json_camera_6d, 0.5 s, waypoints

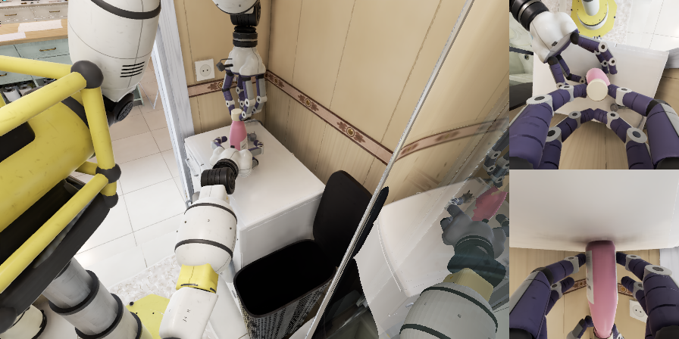R -55 -88 1101, 16 -37 91, -98 -13 12, 58, tips 28 -28 239, 29 56 241, -29 77 235, -29 -60 234. L -40 -225 1023, -3 83 56, -63 -45 63, 37, tips 29 38 233, 29 -25 233, -29 -10 228, -29 9 228. Camera 1592, 2 -74 -67
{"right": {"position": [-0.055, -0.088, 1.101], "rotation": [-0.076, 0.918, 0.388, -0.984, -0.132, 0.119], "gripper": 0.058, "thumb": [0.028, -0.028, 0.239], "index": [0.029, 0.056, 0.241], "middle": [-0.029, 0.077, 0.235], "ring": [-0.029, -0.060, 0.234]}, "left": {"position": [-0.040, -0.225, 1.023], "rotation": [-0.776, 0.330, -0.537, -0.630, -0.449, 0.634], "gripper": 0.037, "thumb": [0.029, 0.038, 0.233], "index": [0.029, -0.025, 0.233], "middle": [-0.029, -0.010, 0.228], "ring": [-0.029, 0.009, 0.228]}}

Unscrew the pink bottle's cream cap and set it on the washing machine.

{"right": {"position": [-0.055, -0.087, 1.102], "rotation": [-0.077, 0.918, 0.388, -0.984, -0.133, 0.122], "gripper": 0.043, "thumb": [0.029, -0.011, 0.234], "index": [0.029, 0.033, 0.237], "middle": [-0.029, 0.076, 0.235], "ring": [-0.029, -0.061, 0.234]}, "left": {"position": [-0.037, -0.224, 1.021], "rotation": [-0.717, 0.377, -0.586, -0.697, -0.413, 0.586], "gripper": 0.023, "thumb": [0.029, 0.006, 0.221], "index": [0.029, 0.021, 0.211], "middle": [-0.029, 0.019, 0.213], "ring": [-0.029, -0.019, 0.213]}}
